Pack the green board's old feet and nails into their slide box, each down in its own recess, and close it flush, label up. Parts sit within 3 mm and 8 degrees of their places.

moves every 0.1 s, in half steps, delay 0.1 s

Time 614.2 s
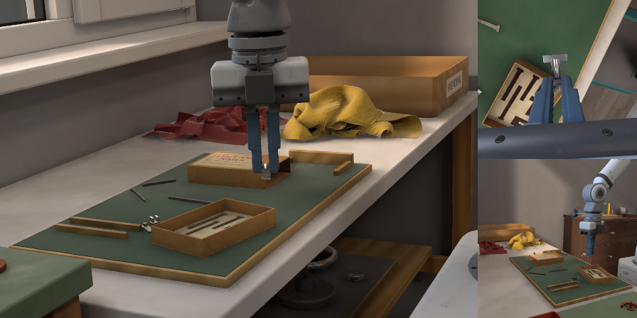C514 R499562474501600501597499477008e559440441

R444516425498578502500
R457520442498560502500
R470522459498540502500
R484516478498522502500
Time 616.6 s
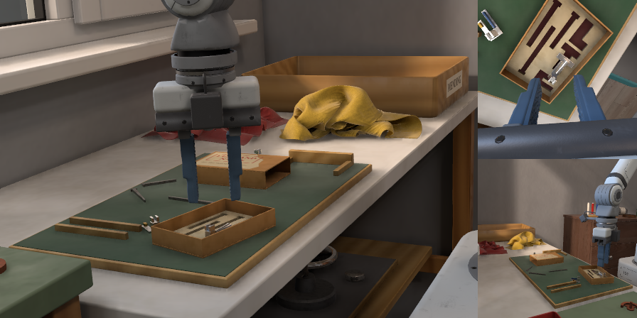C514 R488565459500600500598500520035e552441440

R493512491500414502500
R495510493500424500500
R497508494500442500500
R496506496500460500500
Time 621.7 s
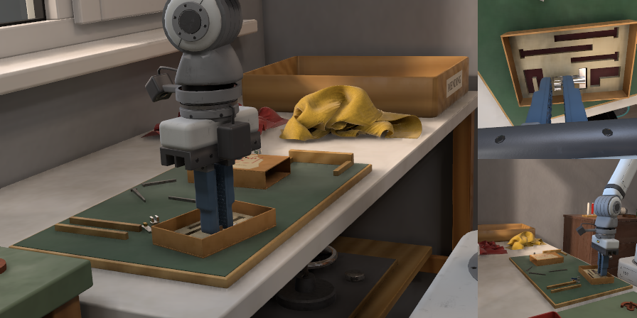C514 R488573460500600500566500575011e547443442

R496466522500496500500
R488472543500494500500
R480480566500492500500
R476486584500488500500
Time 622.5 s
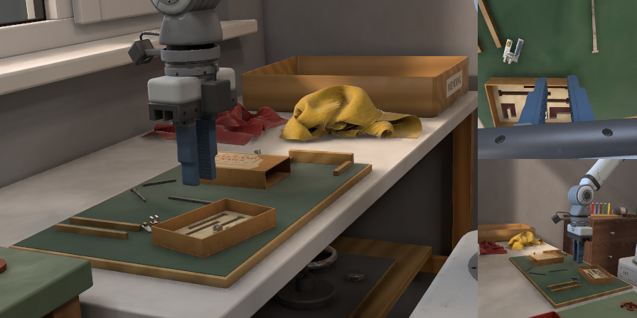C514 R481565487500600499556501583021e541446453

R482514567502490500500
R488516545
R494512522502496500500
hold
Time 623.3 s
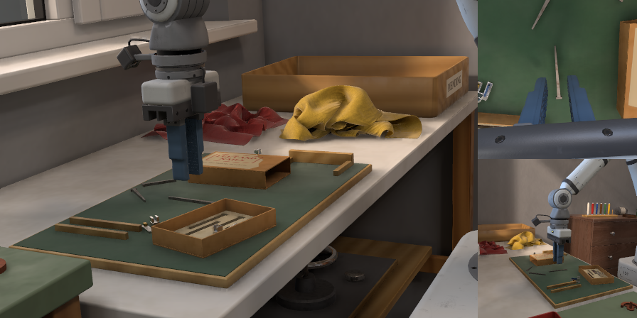C514 R478568500500600500550500586021e536450459

R500534500500504500500
R500538500500504500497
R500530500
R500518498500500500497
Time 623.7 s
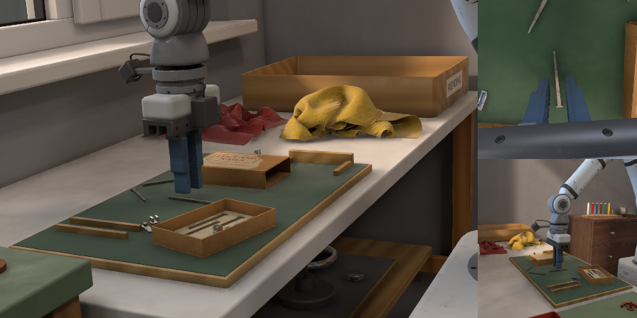C514 R478575500500600500552500585016e533452462

R500510500
R500504500500500500497
hold
R500500500500500500497
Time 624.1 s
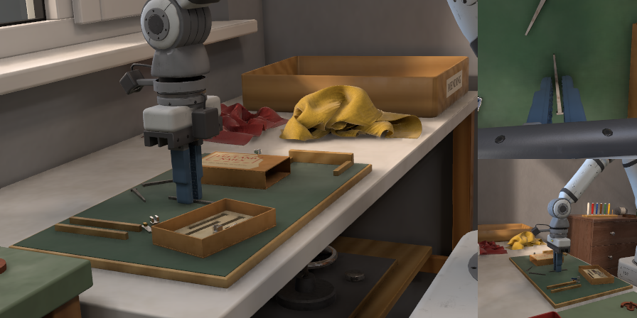C514 R477577500500600500552500585010e532452462

hold
R500500500500500500497
hold
hold
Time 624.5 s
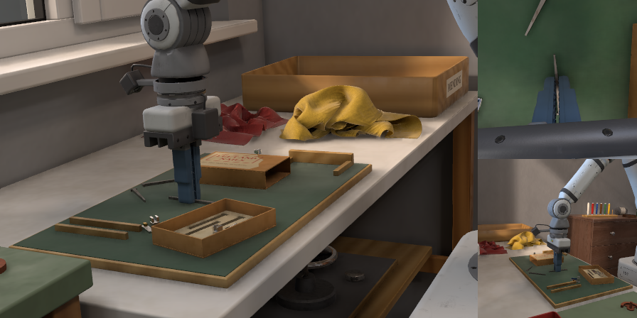C514 R477577500500600500552500585002e532452462

hold
R500470500
R500444498500502500507
R503448488502516502500
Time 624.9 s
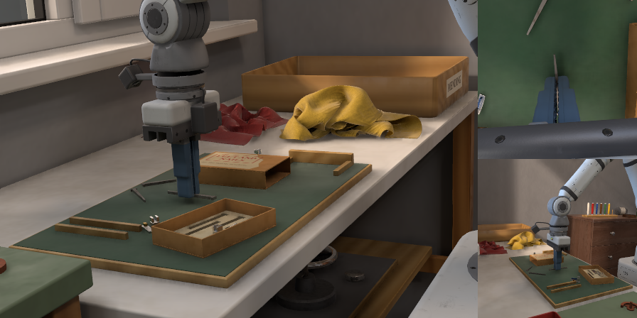C514 R477571500500600500553500585002e535450460

R504472478502532502500
R505486464500552500500
R506490454500568500500
R507492446502578502500
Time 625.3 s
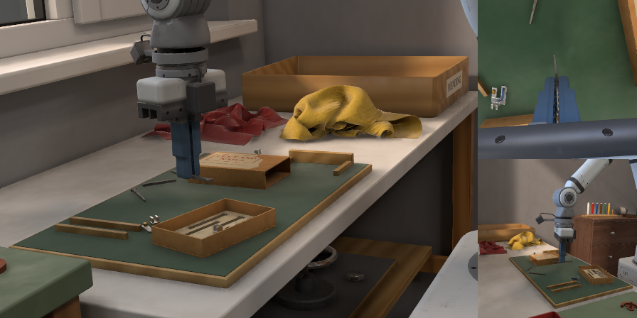C514 R478567493499600501579500561002e539447455

R507494444502584502500
R509496443502586500500
R509500443502586500500
R509502443502588500500
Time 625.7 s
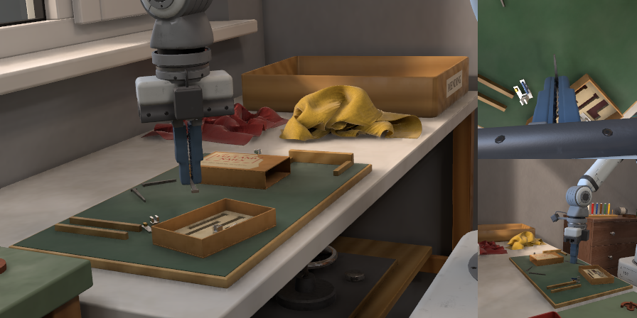C514 R480566481500600504600500504002e543445448

R509504443502586500500
R509506447502580500500
R506508454500570500500
R505510466500554498500
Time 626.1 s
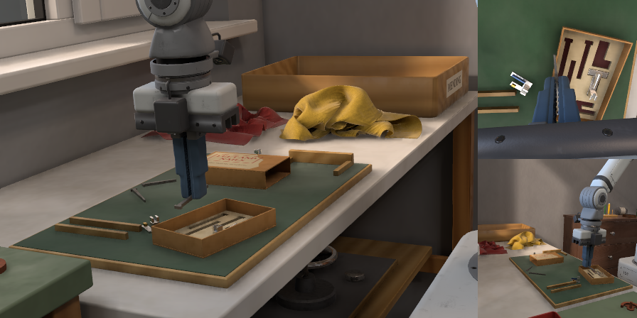C514 R482567470502600505586501449002e544444444

R504512476500536498500
R501508486500518500500
hold
R500500500500502500500
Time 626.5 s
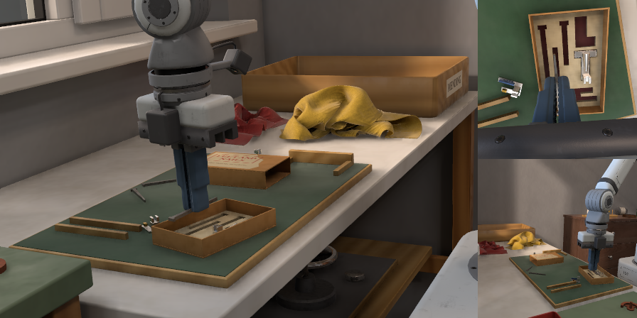C514 R482569466503600504576500435002e543444443

hold
hold
R500514502
R500526502
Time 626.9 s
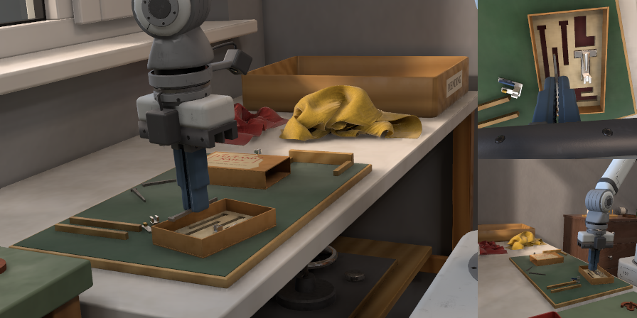C514 R482570467504600505575500434002e542445444

R500528500
R502520500
R502512500
R500506500
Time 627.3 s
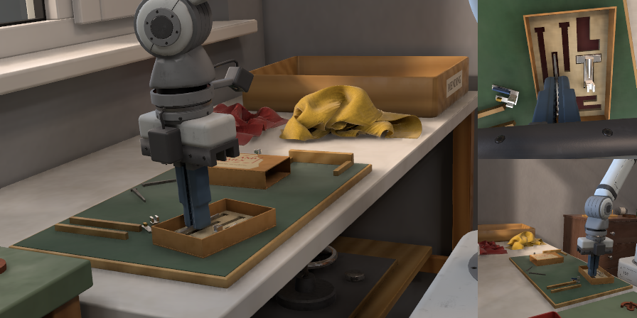C514 R482575467504600504575500434002e539446445

hold
R500500500
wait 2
R500500500500500500510
R500500500500500500507
hold
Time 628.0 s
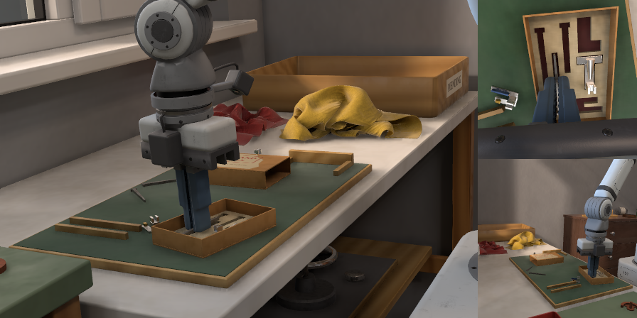C514 R482575467504600504575500434002e538446445

hold
R500486500
R500466500
R497456510500502500513
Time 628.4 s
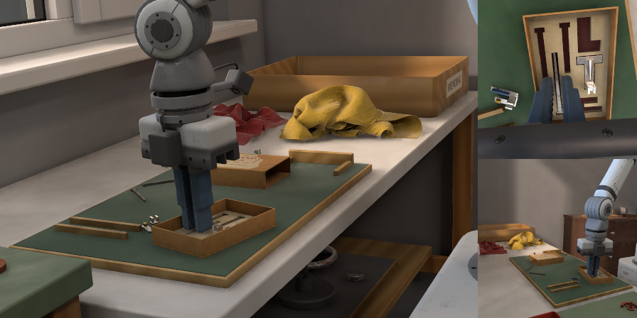C514 R482573467504600504575500434009e541445444

R494462528500506500500
R487472551498512502500
R482478571498518502500
R476484584498522502500
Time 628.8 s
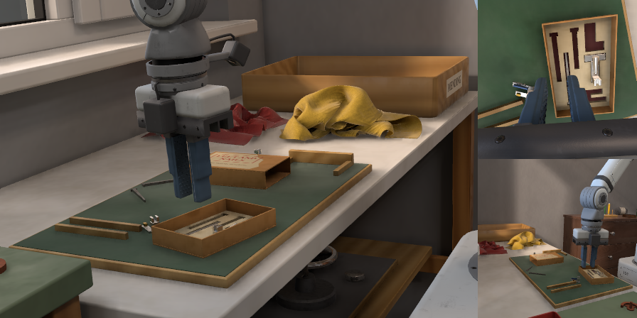C514 R480565477503600503570500428022e542445447

R474490594500524502500
R473492600500526502500
R473494600500526502500
R473500600500526502500
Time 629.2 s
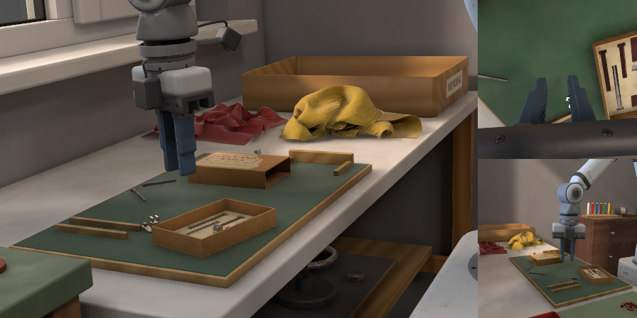C514 R475563495502600502557500418022e536449457

R471504600500524502500
R473508596500524502500
R476512586500522502500
R482516571500518504500
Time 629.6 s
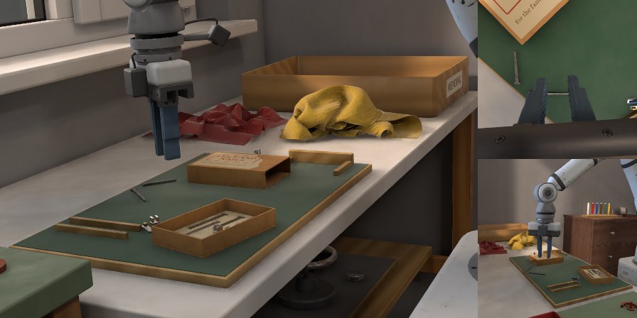C514 R469564515501600500541500409022e530456468

R487520551500512502500
R491516529500508502500
R495508512
R500502502
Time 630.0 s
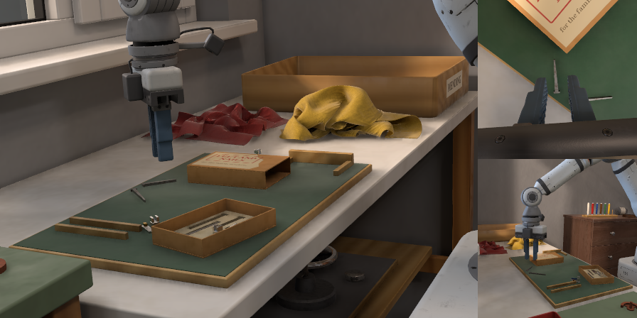C514 R466568525500600499534500406022e527460474

hold
hold
R498518498500502500497
R498534498500504500500
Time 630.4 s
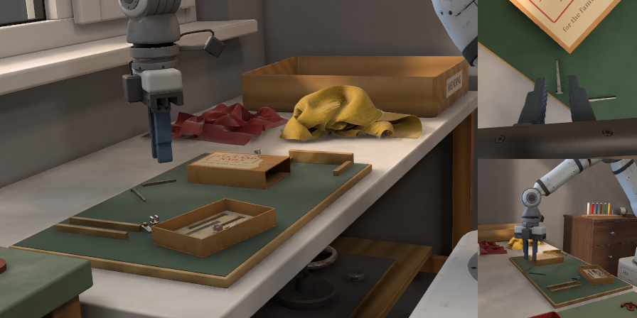C514 R467568525499600500533500406022e526460474

R498538498
R500528500
R500518500
R500512500
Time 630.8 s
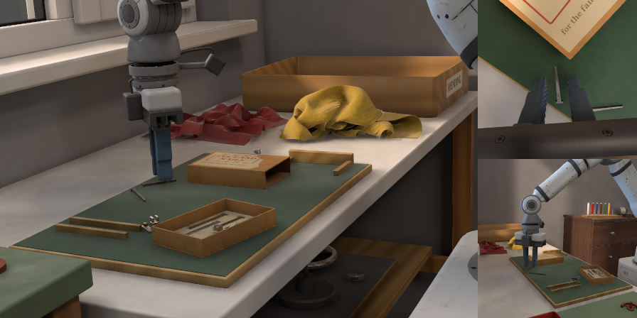C514 R466576525500600500532500405022e524462476

hold
R500502500500500500497
hold
R500500500500500500497
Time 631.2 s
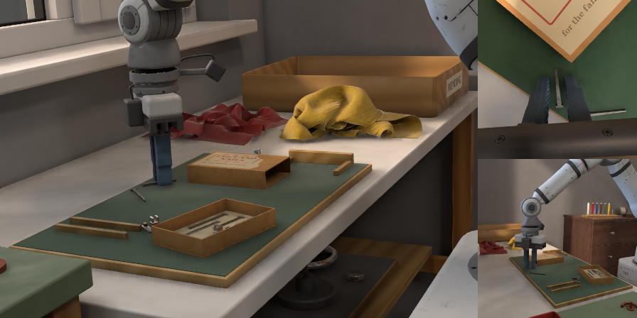C514 R466577524500600500532500405017e524463476

hold
R502498500502500500497
hold
R500500500500500500497
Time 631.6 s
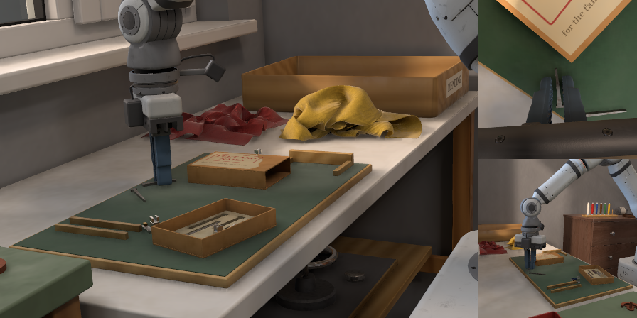C514 R466577525500600500532501405011e524463476

hold
R500500500500500500497
hold
hold
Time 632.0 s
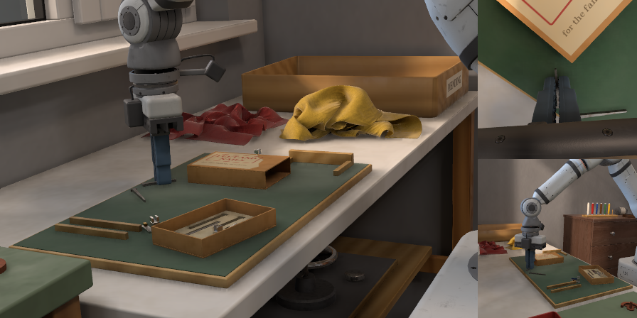C514 R466577525500600500532500405002e524463476

hold
hold
R500470500500500500507
R500442498500496500500
R505444488500480500500
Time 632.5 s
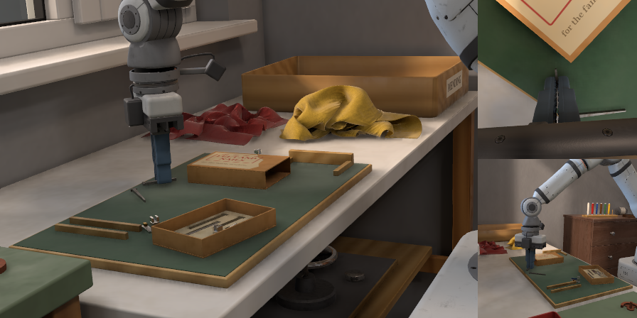C514 R466573525500600500532501405002e526460474

R510468479500460498500
R515482469500438498500
R520486460500420498500
R522488452502406498500
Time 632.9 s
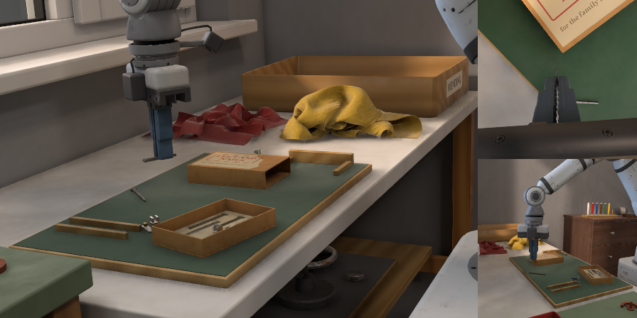C514 R469566520500600501563500422002e530456469

R523490448502398498500
R525492448502394498500
R525494448502394500500
R523496448500394500500
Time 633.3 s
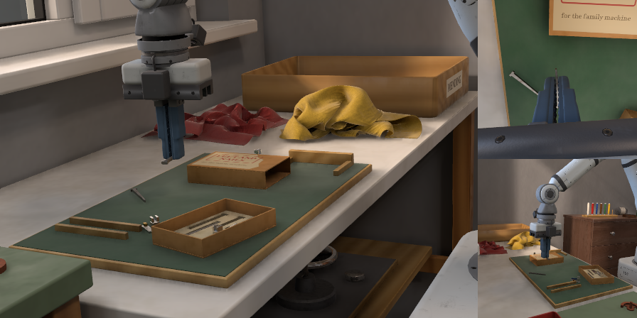C514 R474564509500600503599500486002e535450461

R523496446502394500500
R523498446502394500500
R525500448502394500500
R523502448500394502500
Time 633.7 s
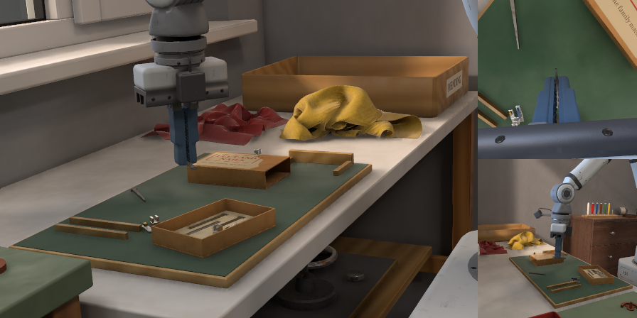C514 R478564497497600503580500559002e542446454

R523502446500394502500
R523502446502394502500
R523504446502394502500
R523506446500394502500
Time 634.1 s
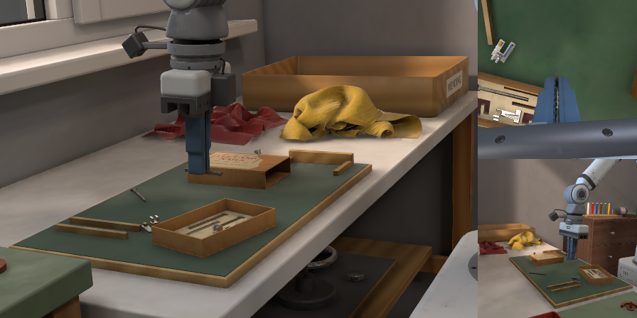C514 R483564486494600501515500599002e547444449

R523508448498396502500
R520510452498404502500
R520512458500416502500
R515514465500436500500
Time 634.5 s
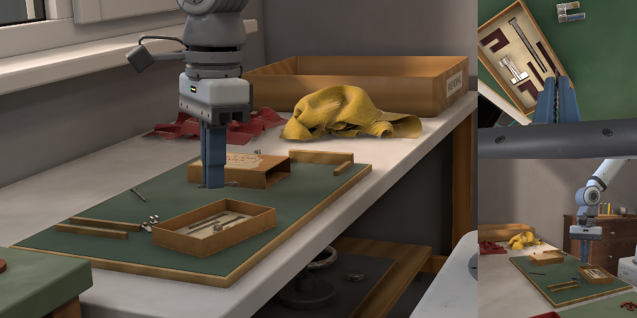C514 R488566475494600496446500584002e550442446

R510514477500456500500
R505510488498476500500
R502504496
hold
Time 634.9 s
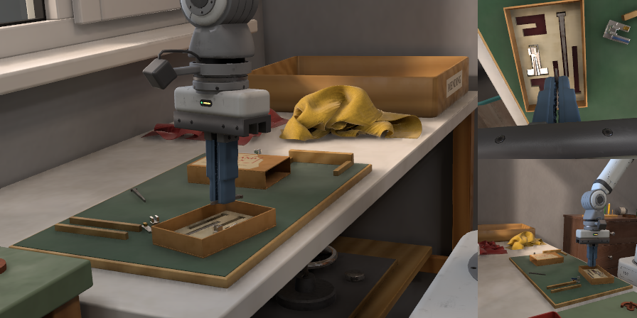C514 R490569471495600494425501566002e550442445

hold
R500514502
R502526502
R502528500
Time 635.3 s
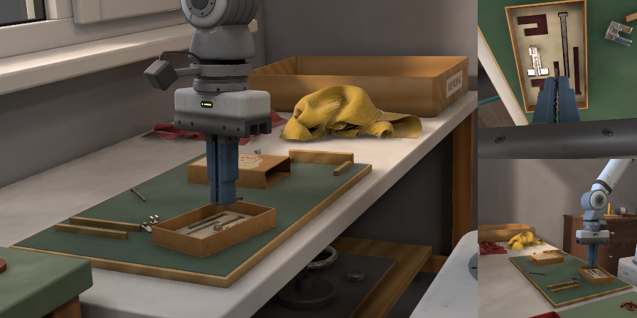C514 R490571471495600494425501566002e548443447

R502520500
R500512500
R500508500
hold
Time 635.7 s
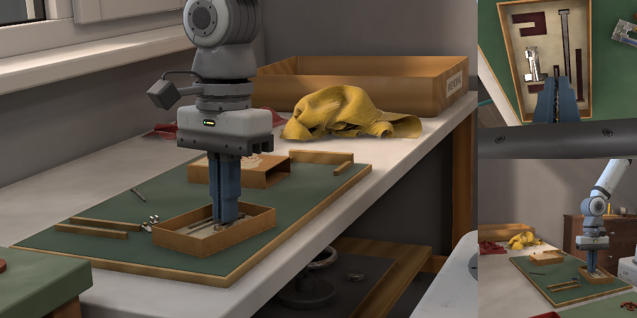C514 R490575471496600494425501566002e545444448

R500500500
hold
hold
R500500500502500500510
R500500500502500500507
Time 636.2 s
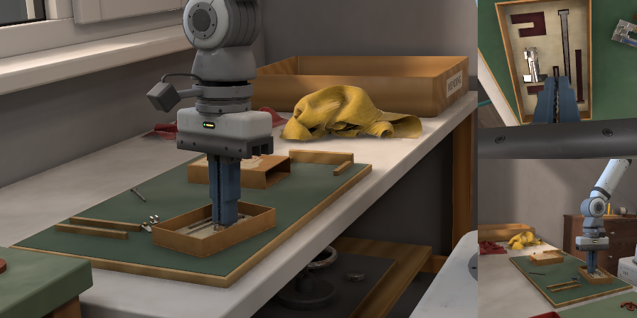C514 R490575471495600494425500566008e545444448

R500500500500500500500
hold
hold
hold
R500496500
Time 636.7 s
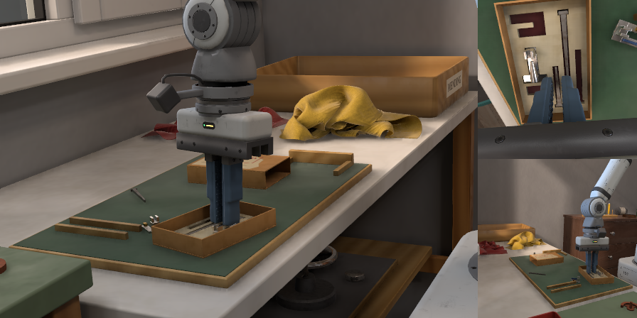C514 R490575471495600494425500566009e545444448

R500476500
R498458502500500500540
R489458515500504500540
R477470532500512498540
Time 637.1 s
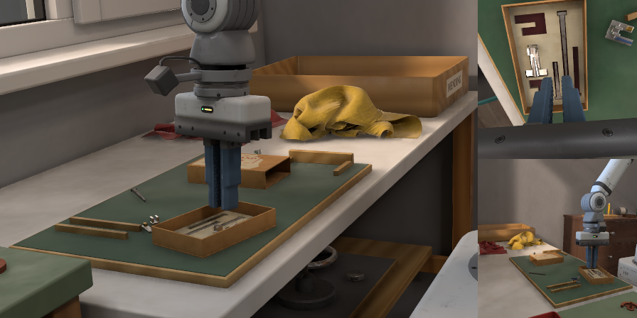C514 R489568472495600494425500567016e549443446

R461480551502518498540
R450484564504522498540
R443488575504526496540
R439494581502528496534
